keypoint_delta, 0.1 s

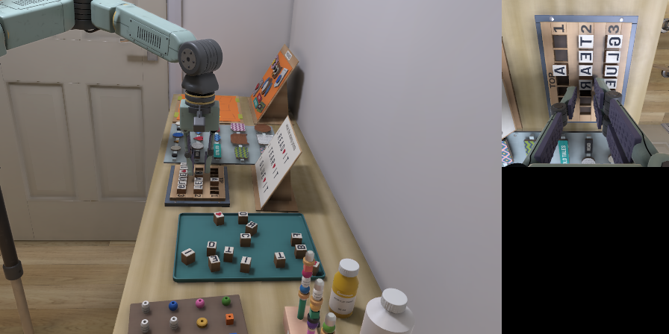R -91 441 891, 0 100 0, -100 0 -9, 24. Base. Camera 493, 3 44 90, 100 -6 0

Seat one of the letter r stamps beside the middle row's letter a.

R499493500476500497524500501 B500500500
